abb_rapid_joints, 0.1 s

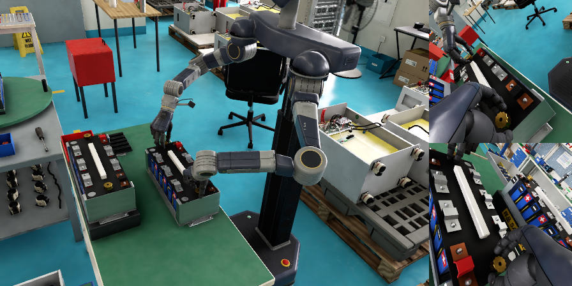R joints 69 58 -102 104 57 -50 -1, 454 -166 134, 0 2 -100, 77 64 1, 32, tips 15 23 124, 24 70 125, 6 71 125, -10 41 64, -21 39 57. L joints 53 64 -93 80 101 -73 -79, 448 170 133, 1 0 -100, 17 99 0, 33, tips 15 -23 124, 24 -71 125, 6 -71 126, -10 -41 64, -22 -40 58. Torso joints 677. Base. Camera 869 1010 962, -41 -73 -55, -89 46 6
T_ROB_R: MoveAbsJ [69.3,58.2,-102.5,104.4,57.2,-49.6,-0.5], vmax, fine, tool0;
T_ROB_R: g_MoveTo 32.3;
T_ROB_R: Set_thumb [15.1,23.3,124.2];
T_ROB_R: Set_index [23.7,70.4,125.3];
T_ROB_R: Set_middle [6.2,70.8,125.1];
T_ROB_R: Set_ring [-9.7,40.9,63.8];
T_ROB_R: Set_little [-21.1,39.0,57.3];
T_ROB_L: MoveAbsJ [53.4,64.4,-92.9,80.4,101.1,-72.7,-78.8], vmax, fine, tool0;
T_ROB_L: g_MoveTo 32.6;
T_ROB_L: Set_thumb [15.2,-23.1,124.3];
T_ROB_L: Set_index [23.9,-70.7,125.1];
T_ROB_L: Set_middle [6.0,-70.8,125.6];
T_ROB_L: Set_ring [-9.8,-41.2,64.0];
T_ROB_L: Set_little [-21.5,-39.6,58.1];
Set_torso [677.3];
Set_base [0.0,0.0,0.0];

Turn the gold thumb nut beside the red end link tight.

T_ROB_R: MoveAbsJ [69.3,58.2,-102.5,104.4,57.2,-49.7,-0.5], vmax, fine, tool0;
T_ROB_R: g_MoveTo 24.6;
T_ROB_R: Set_thumb [15.1,30.3,124.2];
T_ROB_R: Set_index [23.7,63.4,125.2];
T_ROB_R: Set_middle [6.2,63.8,125.1];
T_ROB_R: Set_ring [-9.7,39.9,65.8];
T_ROB_R: Set_little [-21.1,39.0,59.3];
T_ROB_L: MoveAbsJ [53.2,64.4,-92.8,80.3,101.1,-72.7,-78.7], vmax, fine, tool0;
T_ROB_L: g_MoveTo 24.0;
T_ROB_L: Set_thumb [15.2,-31.2,124.3];
T_ROB_L: Set_index [23.9,-63.7,125.1];
T_ROB_L: Set_middle [6.0,-62.7,125.6];
T_ROB_L: Set_ring [-9.8,-40.2,66.0];
T_ROB_L: Set_little [-21.5,-38.6,60.1];
Set_base [0.0,0.1,0.0];
